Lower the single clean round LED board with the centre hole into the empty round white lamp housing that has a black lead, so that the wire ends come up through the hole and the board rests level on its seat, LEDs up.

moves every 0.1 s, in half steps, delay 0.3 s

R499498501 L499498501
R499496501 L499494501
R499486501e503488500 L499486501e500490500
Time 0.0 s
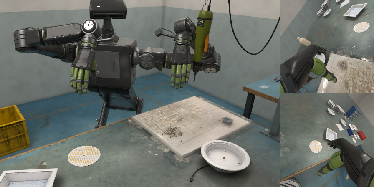C524 R452589463500600500483500402096t515488623i521606624m504606625r487607622l472604602e382556501 L537587475500600500519500598096t515512623i521394624m504394625r487393622l472396602e591586533

R497474503e501474499 L497472503e500478500
R497462503e501462499 L496462502e500466500
R497454500e503456500 L497454500e500458500
R497446500e504452501 L499446501e500450500
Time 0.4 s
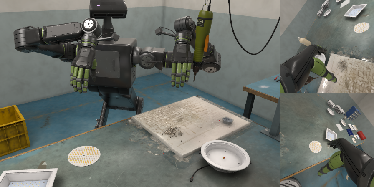C524 R452587463500600500483500402096t515488623i521606624m504606625r487607622l472604602e382555501 L537585475500600500519500598096t515512623i521394624m504394625r487393622l472396602e591585533

R499448501e504452501 L497446503e500452500
R499454504e503456500 L497452503e500458500
R499458504e503458500 L499456501e500462500
R499456501e503460500 L499458501e500462500
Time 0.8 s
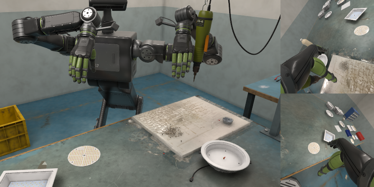C524 R452577463500600500483500402096t515488623i521606624m504606625r487607622l472604602e382546501 L537575475500600500519500598096t515512623i521394624m504394625r487393622l472396602e591575533

R499460501e503462500 L499460501e500464500
R497462503e501464499 L499462501e500466500
R497460503e501462499 L497460503e500464500
R499458501e501458499 L497458503e500464500
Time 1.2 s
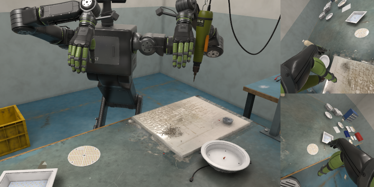C524 R452568463500600500483500402096t515488623i521606624m504606625r487607622l472604602e383537501 L537566475500600500519500598096t515512623i521394624m504394625r487393622l472396602e591565533

R499456501e503456500 L497456503e500460500
R497456503e503458500 L497454503e500460500
R497458503e501460499 L497458503e500462500
R497458503e501458499 L500456503e500462500
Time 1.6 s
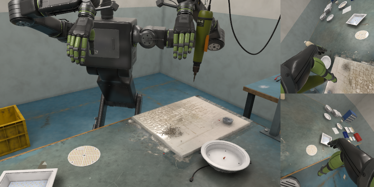C524 R452559463500600500483500402096t515488623i521606624m504606625r487607622l472604602e383528501 L537557475500600500519500598096t515512623i521394624m504394625r487393622l472396602e591557533

R497460503e501458499 L500458503e500464500
R497466503e501462499 L497466503e500470500
R497476503e501474499 L497476503e500480500
hold
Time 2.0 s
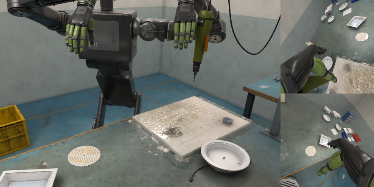C524 R452550463500600500483500402096t515488623i521606624m504606625r487607622l472604602e383519501 L537548475500600500519500598096t515512623i521394624m504394625r487393622l472396602e591547533

hold
hold
hold
hold
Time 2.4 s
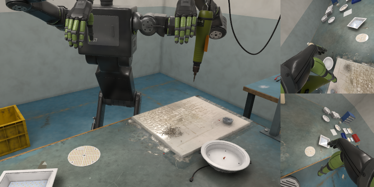C524 R452546463500600500483500402096t515488623i521606624m504606625r487607622l472604602e382513501 L537544475500600500519500598096t515512623i521394624m504394625r487393622l472396602e591543533

L490504499497502503500
L480516493492502506500
L467534486487504512500
L456548480481508518500
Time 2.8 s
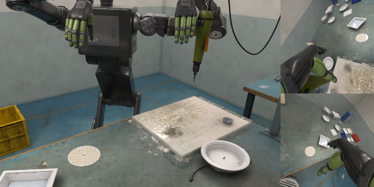C524 R452546463500600500483500402096t515488623i521606624m504606625r487607622l472604602e382513501 L537544475500600500519500598096t515512623i521394624m504394625r487393622l472396602e591543533

L447558472479508521500
L444566466477506523500e490572520
L444572464477504523500e487570526
L445574459480500522500e486564519
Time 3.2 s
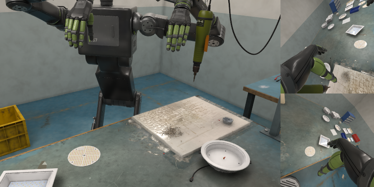C524 R452546463500600500483500402096t515488623i521606624m504606625r487607622l472604602e382513501 L529553470489599490523513596096t515512623i521394624m504394625r487393622l472396602e590552534

L448574456481498521500e487552515
L449576455483496519500e488538508
L452576452485494516500e485536492
L452576449487492515500e472558478
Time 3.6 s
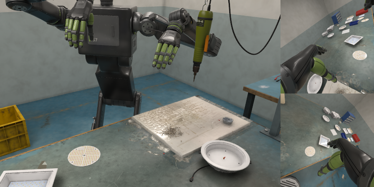C524 R452546463500600500483500402096t515488623i521606624m504606625r487607622l472604602e382513501 L516569461472593476521531593096t515512623i521394624m504394625r487393622l472396602e588566538

L453576447489488512500e452588473
L452574446491486510500
L450574445492486506500
R499498504 L449574446496484502500
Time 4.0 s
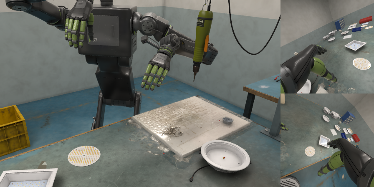C524 R452546463500600500483500402096t515488623i521606624m504606625r487607622l472604602e382513501 L506586450462586466512542590096t515512623i521394624m504394625r487393622l472396602e584576536

L446570446499482499500
L442568448498482496500
L438566450500482492500
L431562452501482487500
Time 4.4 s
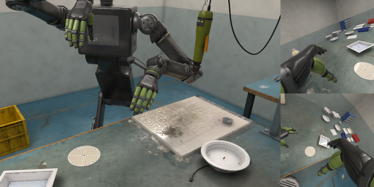C524 R452546463500600500483500402096t515488623i521606624m504606625r487607622l472604602e382513501 L495602437463583458500546589096t515512623i521394624m504394625r487393622l472396602e567598530

L424556456502484483500
L417552461502488480500
L412546467500490476500
L407540476500492476500e409496451
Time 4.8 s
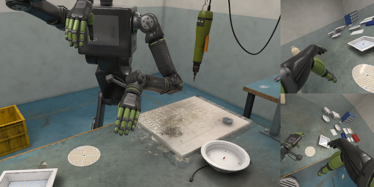C524 R452546463500600500483500402096t515488623i521606624m504606625r487607622l472604602e383513501 L481616426474585454492546589096t515512623i521394624m504394625r487393622l472396602e544611524

L408530483500496476500e436480440
L421522486499498477500e450472442
L444514490499500486500e460478461
L466508496500500492500
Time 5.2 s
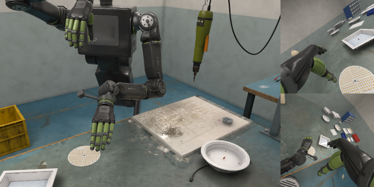C524 R452546463500600500483500402096t515488623i521606624m504606625r487607622l472604602e383513501 L462627419491588453494546588096t515512623i521394624m504394625r487393622l472396602e522614515

R500498503 L483502501
hold
hold
hold
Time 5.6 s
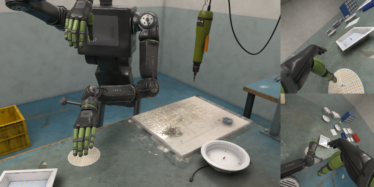C524 R452546463500600500483500402096t515488623i521606624m504606625r487607622l472604602e383513501 L451630417501588453498547588096t515512623i521394624m504394625r487393622l472396602e512610507

hold
hold
L502496504
hold
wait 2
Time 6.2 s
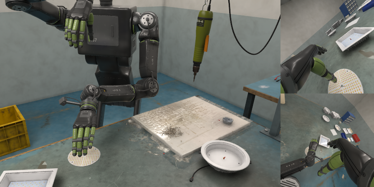C524 R452546463500600500483500402096t515488623i521606624m504606625r487607622l472604602e383513501 L451630417501588453498547588096t515512623i521394624m504394625r487393622l472396602e512610507

L501510501
L501522501
L501528501501502499500
L500530503
L500528503
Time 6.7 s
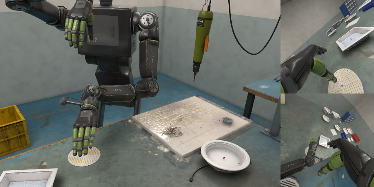C524 R452546463500600500483500402096t515488623i521606624m504606625r487607622l472604602e383513501 L451631417501588453498547588096t515512623i521394624m504394625r487393622l472396602e512610507

L499522504
L499510510
L498508520
L492508536
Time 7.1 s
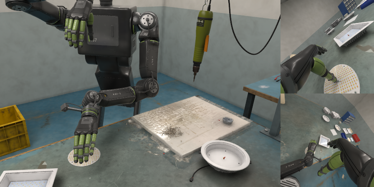C524 R452546463500600500483500402096t515488623i521606624m504606625r487607622l472604602e383513501 L452637417501589453499547589096t515512623i521394624m504394625r487393622l472396602e512611509

L486506552t501505498
L484506563t502506498e503516530
L481506569t502508498e503516532
L481506572t502509498e499518537
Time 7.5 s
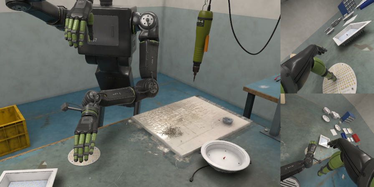C524 R452546463500600500483500402096t515488623i521606624m504606625r487607622l472604602e383513501 L450638421501589454499546589096t514508624i521394624m504394625r487393622l472396602e512612511

L481508572t502509497e498518538
L484508566t503508497
L485508559t503509497
L488508543
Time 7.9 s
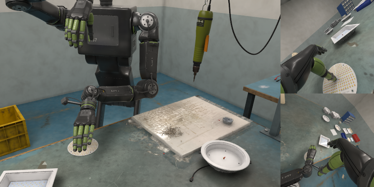C524 R452546464500600500483500402096t515488623i521606624m504606625r487607622l472604602e383513501 L447638434500589454499546589096t514509624i521394624m504394625r487393622l472396602e512616518

L493506529t504509497
L498498514
L499486507
L500476503t501502499
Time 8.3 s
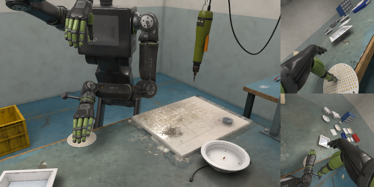C524 R452546464500600500483500402096t515488623i521606624m504606625r487607622l472604602e383513501 L443638446500589454499546589096t516512623i521394624m504394625r487393622l472396602e511618524

L500474503497500500500t497495502
L501484501t496493503
L501492501
hold
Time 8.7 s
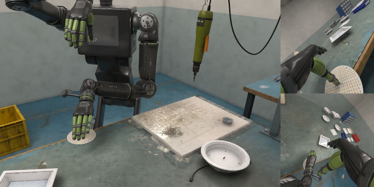C524 R452546463500600500483500402096t515488623i521606624m504606625r487607622l472604602e383513501 L443635447501589454500546589096t519519620i521394624m504394625r487393622l472396602e511619525

hold
L497498516494496500500t500493502i500505501m500506500r500506500l500504502
L493496532489494501500t500487501i500512501m500512500r500512500l500509505
L486496552480490498500t500487501i500514501m500512500r500512500e490508529
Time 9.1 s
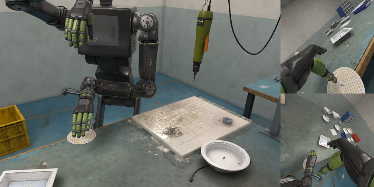C524 R452546463500600500483500402096t515488623i521606624m504606625r487607622l472604602e383513501 L443634447501588453500547588096t515513623i521394624m504394625r487393622l472396602e511619525

L483496568474488499500t500490500i500511500m500512500r500512500l501506503
L483498570473488497500i500511500m500512500r500512500l501509503
L484502566471488496500t500496499i500510500m500512500r500512500l501510502
L487504563471488496500t500490500i500504500m500505500r500505500l500508501
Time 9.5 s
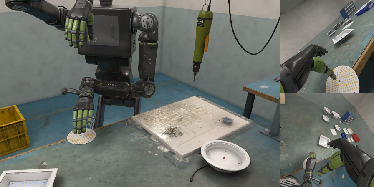C524 R452546463500600500483500402096t515488623i521606624m504606625r487607622l472604602e383513501 L442633453503584446495554584081t515502626i521406626m504405625r488404622l472403606e509620529

L488506559471490496500t500498500m500500499r500503500l500505500e480502522
L489510552473492494500t500490500i500505500m500503500e482498502
L492516542476492494500t500498500i500502500m500503500e482496490
L495522530477494496500t500497500r500501500e481494483
